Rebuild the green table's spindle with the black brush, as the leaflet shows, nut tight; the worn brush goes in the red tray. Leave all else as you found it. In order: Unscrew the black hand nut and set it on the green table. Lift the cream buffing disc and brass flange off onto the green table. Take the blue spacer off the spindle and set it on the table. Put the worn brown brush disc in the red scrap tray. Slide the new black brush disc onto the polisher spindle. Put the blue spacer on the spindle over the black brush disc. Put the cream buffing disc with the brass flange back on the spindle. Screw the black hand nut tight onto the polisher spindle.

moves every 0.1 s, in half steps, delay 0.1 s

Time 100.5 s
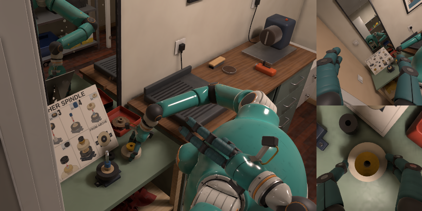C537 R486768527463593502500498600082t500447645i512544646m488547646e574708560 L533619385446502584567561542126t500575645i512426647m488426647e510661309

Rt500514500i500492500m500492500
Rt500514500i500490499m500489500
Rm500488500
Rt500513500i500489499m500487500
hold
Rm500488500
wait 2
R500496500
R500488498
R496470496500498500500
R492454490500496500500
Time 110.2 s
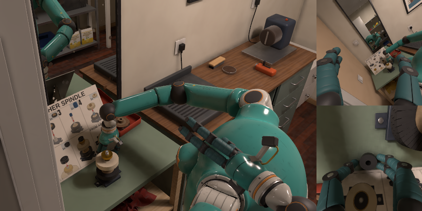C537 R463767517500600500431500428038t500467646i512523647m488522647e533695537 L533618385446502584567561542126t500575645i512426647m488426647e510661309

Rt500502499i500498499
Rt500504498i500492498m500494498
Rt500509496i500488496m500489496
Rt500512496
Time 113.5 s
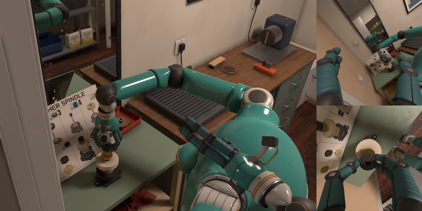C537 R464727489499600501598501481030t500472645i512520647m488518646e526672531 L533618385446502584567561542126t500575645i512426647m488426647e510661309

R500512498
R500510500
R500510500
R500510500
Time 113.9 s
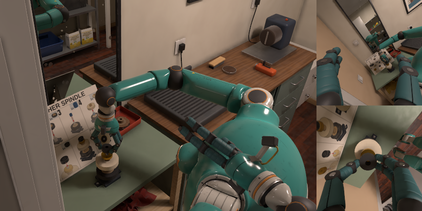C537 R464729489500600500598500481030t500472645i512520647m488518646e526674531 L533618385446502584567561542126t500575645i512426647m488426647e510661309

R500508500
R500508500
R500508500
R500508500
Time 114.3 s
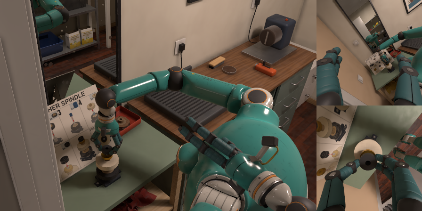C537 R464731489500600500598500481030t500472645i512520647m488518646e526675531 L533618385446502584567561542126t500575645i512426647m488426647e510661309

R500504500
R500504500
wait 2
R500504500500516500500
R500504500500534500500
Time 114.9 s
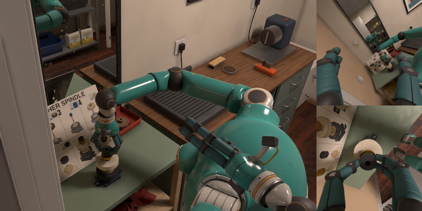C537 R464732489500600500598500480030t500472645i512520646m488518646e526675531 L533619385446502584567561542126t500575645i512426647m488426647e510661309

R500504500500552498500
R498504498500570498500
R498504498500588500500e498498498
R498504500500602500500
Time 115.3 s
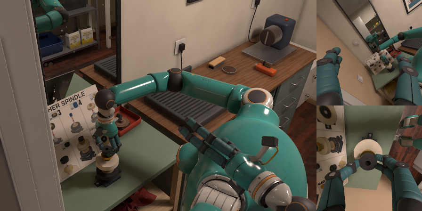C537 R464732489500600500580499440030t500472645i512520646m488518646e526676531 L533619385446502584567561542126t500575645i512426647m488426647e510661309

R498504500500610500500
R498504500500610498500
R498504500500610498500e498500498
R498504502500610500500
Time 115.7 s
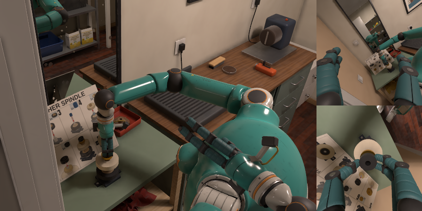C537 R464732489500600500512500401030t500472645i512520646m488518646e525676530 L533619385446502584567561542126t500575645i512426647m488426647e510661309

R498504502500610500500
R498504502500610498500
R498504502500610498500
R500504504500610500500e500502500
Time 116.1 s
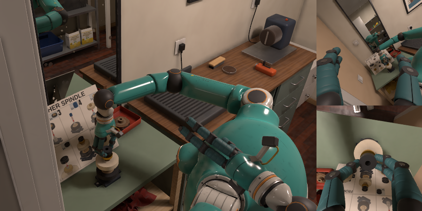C537 R463732489500600500436500423030t500472645i512520646m488518646e525676530 L533618385446502584567561542126t500575645i512426647m488426647e510661309

R500504504500610500500
R500504504500610498500
R500504504500610498500
R502506502500610498500e500502502
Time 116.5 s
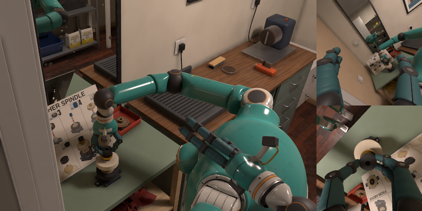C537 R463732490500600500400500495030t500472645i512520646m488518646e525677530 L533619385446502584567561542126t500575645i512426647m488426647e510661309

R502504502500608500500i500488496m500493498
R502504502502608500500
R502506502500610498500
R504506502500610498500
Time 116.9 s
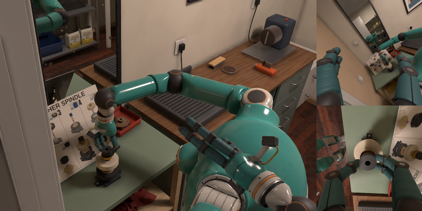C537 R463732490500600500428500569030t500472645i512519646m488518646e526678531 L533619385446502584567561542126t500575645i512426647m488426647e510661309

R504504500500610498500e502504502
R504504500500610498500
R502506500500608500500
R502506498500606500500
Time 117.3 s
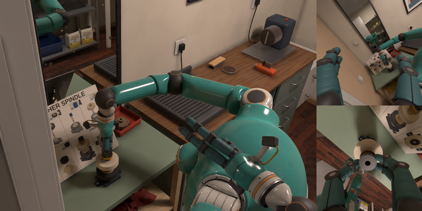C537 R464732490500600500502500600030t500472645i512519646m488518646e526679531 L533618385446502584567561542126t500575645i512426647m488426647e510661309

R502504498500592498500e500504500
R502504500500572498500
R500504500500540500500
hold
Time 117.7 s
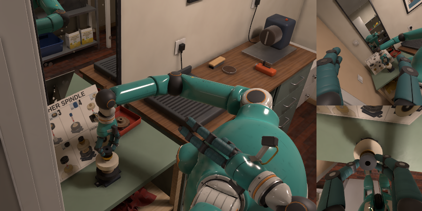C537 R464732490500600500558500581030t500472645i512519646m488518646e526680531 L533619385446502584567561542126t500575645i512426647m488426647e510661309

hold
hold
R500500500
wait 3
R500504500500496500500t500511498i500490497m500494499
R500506500500490500500t500505499i500496499m500497500
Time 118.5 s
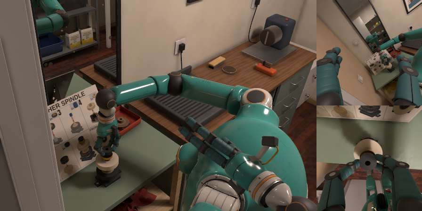C537 R465732490500600500560500580030t500472645i512519646m488518646e526680531 L533618385446502584567561542126t500575645i512426647m488426647e510661309

R500506500500476500500t500499500i500501500m500501500
R500506500500458498500t500498500i500502500m500502500
R500506500500428498500t500497500i500503500m500503500
R498502500500404500500t500496500i500503500m500504500
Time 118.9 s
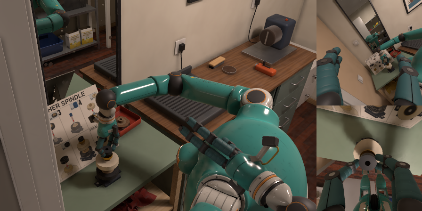C537 R465733490500600500544500590033t500470645i512521646m488519646e526680531 L533618385446502584567561542126t500575645i512426647m488426647e510661309

R498498500498394502500t500495500i500509500m500511500
R500498500498390500500i500508500m500511500e500490502
R500500500500390500500t500500501m500508500
R500500500500392502500t500503500
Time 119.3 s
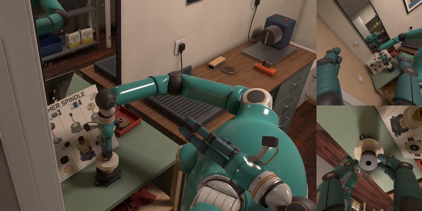C537 R464733490501600500469500595046t500465645i512529647m488528646e526679531 L533618385446502584567561542126t500575645i512426647m488426647e510661309

R500500500500390502500t500503500
R500500500500390500500
R500500498500392500500e498490498
R498500498500392500500
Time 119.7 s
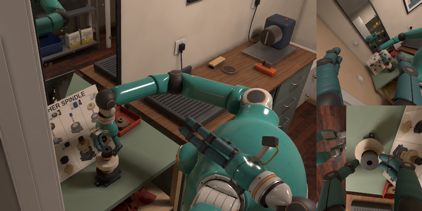C537 R464733490500600500409500542046t500468645i512531647m488531646e526679531 L533618385446502584567561542126t500575645i512426647m488426647e510661309

R498500500500390500500
R500502500500390500500
R500500500500390500500
R500500500500392500500e500492502
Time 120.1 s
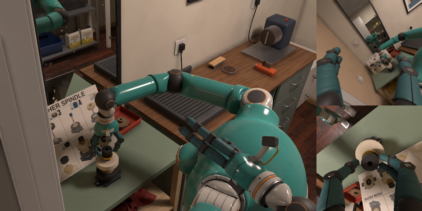C537 R464733490500600500408500462046t500468645i512531647m488531646e526677531 L533618385446502584567561542126t500575645i512426647m488426647e510661309

R500500500500392500500
R500500500500390500500
R500500500500390500500
R500500500500390500500
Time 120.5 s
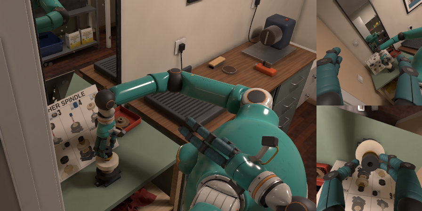C537 R464733490500600500466500406046t500468645i512531647m488531646e526677531 L533619385446502584567561542126t500575645i512426647m488426647e509661309

R500500498498390500500e500494500
R500500498498390500500
R498500500500392502500
R498502500500390502500
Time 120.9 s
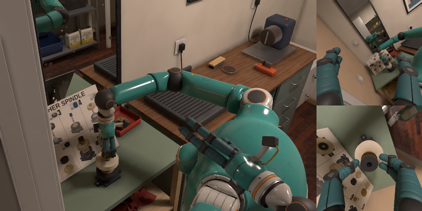C537 R464732490501600500546499411046t500468645i512531647m488531646e526676531 L533618385446502584567561542126t500575645i512426647m488426647e510661309

R500500500500392500500
R500500500500392500500e500492500
R500500498500392502500
R500498500500394502500
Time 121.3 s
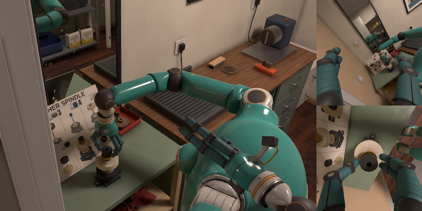C537 R464733490501600500596499473046t500468645i512531647m488531646e526675531 L533618385446502584567561542126t500575645i512426647m488426647e509661309

R500500500500408500500
R500500500500430500500
R500502500500462500500
hold
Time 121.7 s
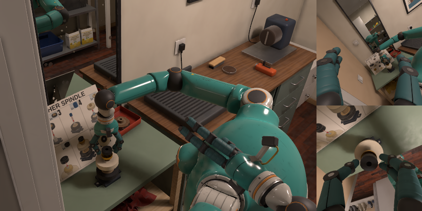C537 R464732489500600500592500540046t500468645i512531647m488531646e526675531 L533618385446502584567561542126t500575645i512426647m488426647e510661309

hold
R500500500500500500500
hold
Rt500504500i500496500m500496500
R500500500500504500500t500512500i500488500m500489500
R500500500500510500500t500512500i500488500m500489500
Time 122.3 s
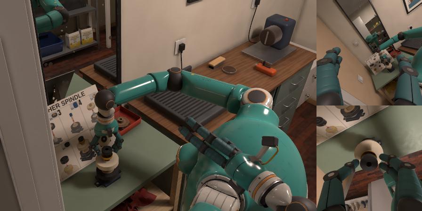C537 R464733490500600500589500545045t500468645i512531647m488531646e526675531 L533618385446502584567561542126t500575645i512426647m488426647e510661309

R500500500500524500500t500501500i500499500m500499500
R500500500500538500500t500503498i500500499m500500499
R500500500500558500500t500509496i500496498m500496498e500494500
R500500500500576500500t500512496i500492498m500492498
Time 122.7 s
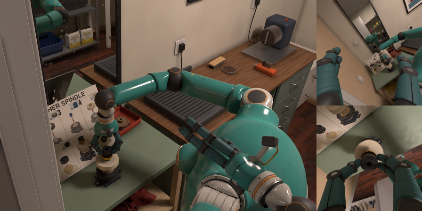C537 R464733489500600500596500529035t500473646i512525647m488525646e526676531 L533619385446502584567561542126t500575645i512426647m488426647e510661309

R500500502500590498500
R502500502500598498500t500512496i500490497m500492498
R502500502500602500500t500508498i500493498m500496499
R502500500500604500500t500510498i500492498m500495499e502498500
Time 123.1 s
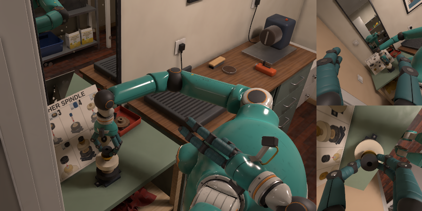C537 R464733489501600500594499465031t500475645i512524646m488522646e525676531 L533619385446502584567561542126t500575645i512426647m488426647e510661309

R502498500500604500500t500511497m500494499
R500500500500602498500t500513496i500491497m500493498
R502500500500604498500i500490497
R502500500500604500500
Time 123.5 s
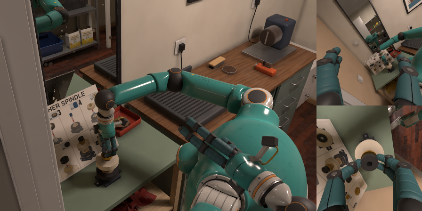C537 R464733490500600500542500409031t500476645i512524646m488523646e526676531 L533618385446502584567561542126t500575645i512426647m488426647e510661309

R502500500500602500500t500511497i500491498e500498502
R502500500500602498500t500512496i500490497
R500500500500604498500t500511497i500491498
R500500500500604500500t500512496i500490497
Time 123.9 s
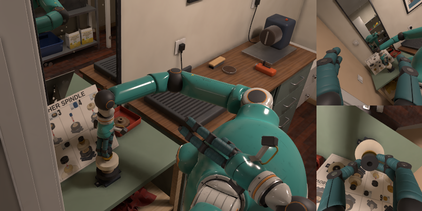C537 R464733490500600500466500406031t500476645i512524646m488523646e526676531 L533619385446502584567561542126t500575645i512426647m488426647e510661309

R500500500500604500500t500510497i500491497m500494498
R500500500500602500500t500509498i500492498m500495499e500498502
R500500500500604500500t500508498i500493498m500496499
R500498500500604500500
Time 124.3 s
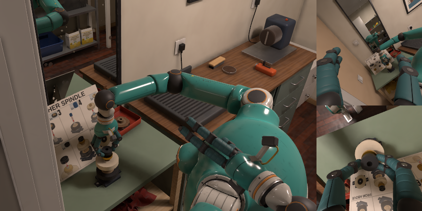C537 R464733490500600500410500457031t500476645i512524646m488522646e526677531 L533619385446502584567561542126t500575645i512426647m488426647e510661309

R500500500500604500500
R500500500500604500500
R500500500500604498500e500500498
R498500500500604498500
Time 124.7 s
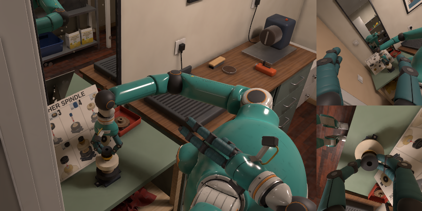C537 R464733489500600500406500533031t500475645i512524646m488523646e526679531 L533618385446502584567561542126t500575645i512426647m488426647e510661309

R498500500500604500500
R500500500500604500500t500509497m500495499
R500500502500604500500t500511497i500492498m500494499e500502502
R498500502500604500500t500509498i500493499m500496499
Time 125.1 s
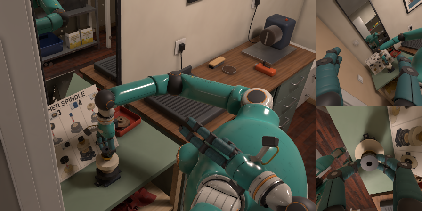C537 R464733489500600500456500590031t500475645i512524646m488522646e526679530 L533618385446502584567561542126t500575645i512426647m488426647e510661309

R498500502500604500500
R500500502500602500500t500510497i500493498m500495499
R500500502500588498500t500512496i500492497m500494498
R500500502500570498500t500513496i500491497m500493498e498498498
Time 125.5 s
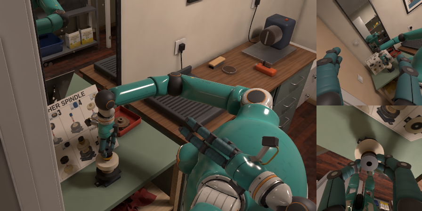C537 R464733489500600500532500595031t500475646i512523647m488522646e526681531 L533619385446502584567561542126t500575645i512426647m488426647e510661309

R500500502502538500500
R500500502502514500500
R500500502500502500500
hold
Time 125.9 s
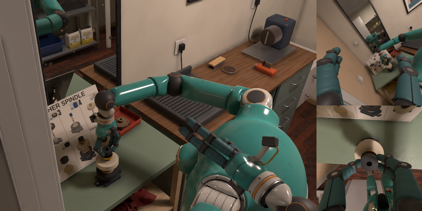C537 R464733489500600500561500579030t500475645i512523646m488522646e526680530 L533618385446502584567561542126t500575645i512426647m488426647e510661309

Rt500510497i500493498m500495498
R500500502500496500500t500503499i500498499m500498499
R500500502500488500500t500499500i500501500m500501500
R500500502500474500500t500498500i500502500m500502500
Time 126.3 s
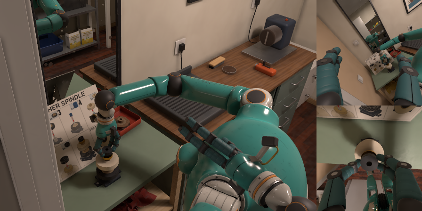C537 R464733489500600500560500580031t500475646i512524646m488522646e526680530 L533619385446502584567561542126t500575645i512426647m488426647e510661309

R500500502500456500500t500497500i500503500m500504500
R500500500500428500500t500496500i500504500m500505500
R500500500500404500500t500495500i500505500m500507501
R500500498500392500500i500504500m500505501
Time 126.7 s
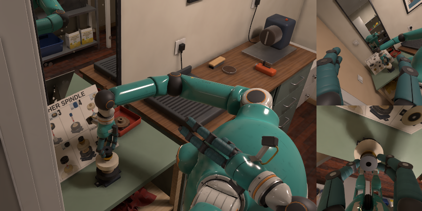C537 R464733490500600500530500595038t500471646i512527646m488526646e526680530 L533619385446502584567561542126t500575645i512426647m488426647e510661309

R500500498500390502500t500498500e500490502
R500500500500390502500
R500498502500392500500i500501500m500501500
R500500500500392500500
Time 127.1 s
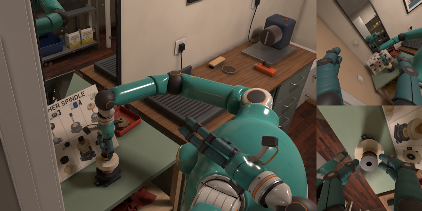C537 R464733490500600500450500587046t500468646i512530646m488530647e526679531 L533618385446502584567561542126t500575645i512426647m488426647e510661309

R500500500500390500500
R500500500500390500500e500490502
R500500500500390500500
R500500500500390500500
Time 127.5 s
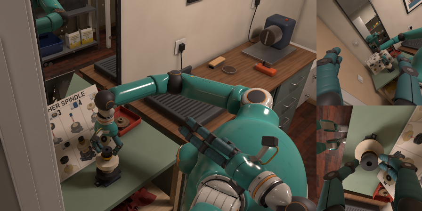C537 R464733490500600500403500523046t500468646i512531646m488531647e526678531 L533619385446502584567561542126t500575645i512426647m488426647e510661309

R500500500498390500500
R500500500498392500500
R500500502500392502500e500492502
R500500502500390502500
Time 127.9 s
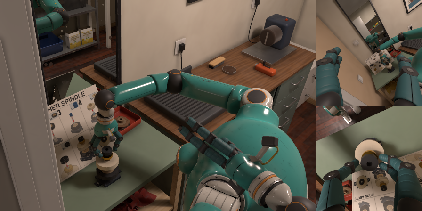C537 R464733490501600500417500444046t500468646i512531646m488531647e526678531 L533618385446502584567561542126t500575645i512426647m488426647e510661309

R500498500500390500500
R500500498500390500500
R500500498500392500500
R500500500500390500500e500494500
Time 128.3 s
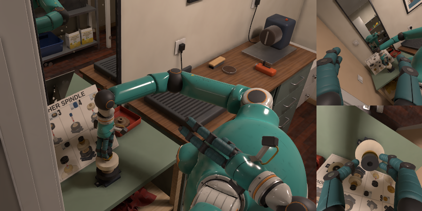C537 R464733490500600500485500401046t500468646i512531646m488531647e526677531 L533619385446502584567561542126t500575645i512426647m488426647e510661309

R500500500500390502500
R500500502500392502500
R500500500500392500500
R498500500500390500500
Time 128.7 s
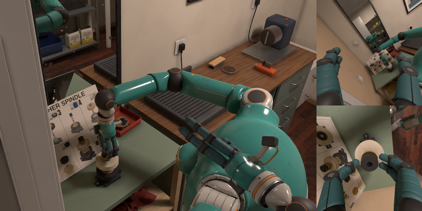C537 R464733490500600500563500422046t500468646i512531646m488531647e526676531 L533619385446502584567561542126t500575645i512426647m488426647e510661309

R500500500500390500500e500492500
R500500500500390500500
R500498500500394502500
R500502500500410500500
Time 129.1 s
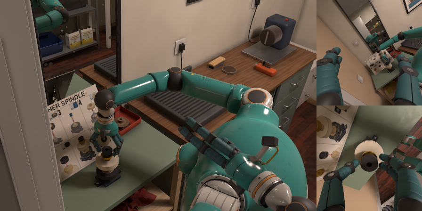C537 R464733490501600500600499494046t500468646i512531646m488531647e526675531 L533618385446502584567561542126t500575645i512426647m488426647e510661309

R500502502500430500500
R500500500500462500500
R500500500500486500500
hold
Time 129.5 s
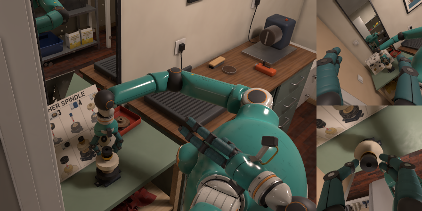C537 R464733490501600500590499544046t500468646i512531646m488531647e526676531 L533619385446502584567561542126t500575645i512426647m488426647e510661309

hold
R500500500500506500500t500505500i500496500m500496500
R500500500500510500500t500512500i500488500m500488500
R500500500500522500500t500512500m500488500
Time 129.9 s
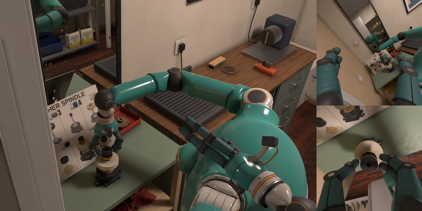C537 R464733490501600500590499544045t500468646i512530646m488530647e526676531 L533618385446502584567561542126t500575645i512426647m488426647e510661309

R500500500500538500500t500502500i500499500m500499500e500494502
R500500500500558500500t500504497i500500499m500499498
R502500500500576500500t500509496i500497498m500494497
R502500500500590500500t500512496i500493498m500491497
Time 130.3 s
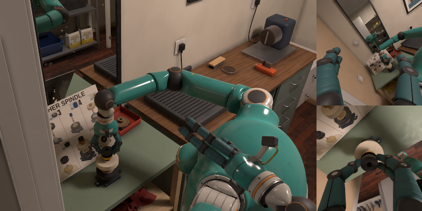C537 R464733490500600500599500517034t500474646i512524646m488525647e525675531 L533619385446502584567561542126t500575645i512426647m488426647e509661309

R500500500500600500500i500494498
R500498500500604500500t500513496i500492498m500490497e500498498
R500498500500604500500m500489497
R500498500500604500500
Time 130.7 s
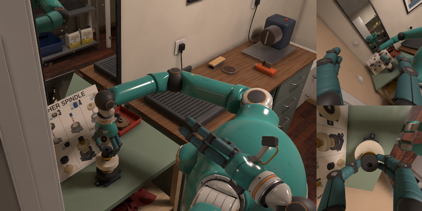C537 R464733490500600500585500447031t500476645i512523646m488525646e526676531 L533618385446502584567561542126t500575645i512426647m488426647e510661309

R500498500500604498500
R498498500500604498500e500498500
R498498500500604500500
R498498500500602500500
